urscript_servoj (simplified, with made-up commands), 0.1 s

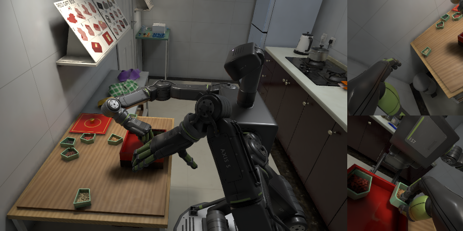R joints 88 9 -84 62 133 -114 -106, 404 -20 133, -22 3 -98, -96 16 22, 0, tips 15 38 124, 24 51 125, 6 52 125, -10 42 56, -22 42 51. L joints 128 81 -69 125 103 -109 46, 302 330 343, -1 1 -100, -100 0 1, 96, tips 15 30 113, 21 -123 113, 4 -124 114, -12 -124 110, -29 -119 91. Torso joints 335. Base. Camera 282 786 798, 1 -84 -54, -100 -4 4
right: servoj([1.5308, 0.1618, -1.4655, 1.0899, 2.3159, -1.9856, -1.8425])
right: rq_move(255)
right: set_thumb([0.015, 0.038, 0.124])
right: set_index([0.024, 0.051, 0.125])
right: set_middle([0.006, 0.052, 0.125])
right: set_ring([-0.010, 0.042, 0.056])
right: set_little([-0.022, 0.042, 0.051])
left: servoj([2.2342, 1.4068, -1.2019, 2.1831, 1.8040, -1.8941, 0.8076])
left: rq_move(0)
left: set_thumb([0.015, 0.030, 0.113])
left: set_index([0.021, -0.123, 0.113])
left: set_middle([0.004, -0.124, 0.114])
left: set_ring([-0.012, -0.124, 0.110])
left: set_little([-0.029, -0.119, 0.091])
set_torso([0.335])
set_base([0.000, 0.000, 0.0000])

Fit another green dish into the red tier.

right: servoj([1.5059, 0.2087, -1.4598, 1.1494, 2.3255, -1.9313, -1.7904])
right: set_thumb([0.016, 0.052, 0.120])
right: set_index([0.022, 0.044, 0.122])
right: set_middle([0.006, 0.046, 0.122])
right: set_little([-0.022, 0.041, 0.051])
left: servoj([2.2345, 1.4058, -1.2018, 2.1835, 1.8042, -1.8945, 0.8088])
left: set_middle([0.004, -0.123, 0.115])
left: set_ring([-0.013, -0.124, 0.111])
left: set_little([-0.029, -0.120, 0.090])
set_base([0.000, 0.000, 0.0001])
